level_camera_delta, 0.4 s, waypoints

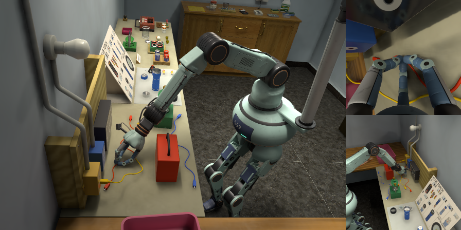R -143 859 827, -54 72 -44, 57 69 45, 1, tips 0 -8 147, 7 4 146, -8 4 146. Base. Camera 874, 6 59 81, 100 -10 0

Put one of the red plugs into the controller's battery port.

R502502508500500500499t500507498i496499498m503499498 B499500500
